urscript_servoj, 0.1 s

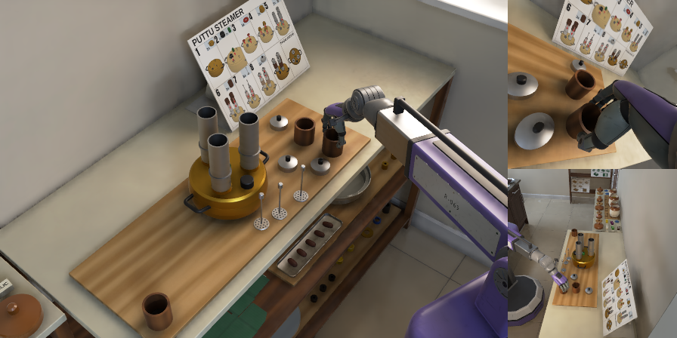R joints 8 81 120 2 -44 -4, 751 -73 70, 0 0 -100, 100 -9 0, 56, tips 15 11 122, 21 81 123, 4 82 123, -12 82 120, -28 83 106. Torso joints 700. Base. Camera -201 689 1148, 62 -33 -71, -48 -88 -1
servoj([0.1335, 1.4211, 0.120, 0.0433, -0.7748, -0.0653])
rq_move(103)
set_thumb([0.015, 0.011, 0.122])
set_index([0.021, 0.081, 0.123])
set_middle([0.004, 0.082, 0.123])
set_ring([-0.012, 0.082, 0.120])
set_little([-0.028, 0.083, 0.106])
set_torso([0.700])
set_base([0.000, 0.000, 0.0000])

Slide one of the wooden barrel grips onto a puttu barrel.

servoj([0.1335, 1.4217, 0.120, 0.0430, -0.7759, -0.0651])
rq_move(104)
set_thumb([0.015, 0.010, 0.122])
set_middle([0.004, 0.080, 0.123])
set_ring([-0.012, 0.078, 0.119])
set_little([-0.028, 0.082, 0.106])
set_base([0.000, 0.000, -0.0003])
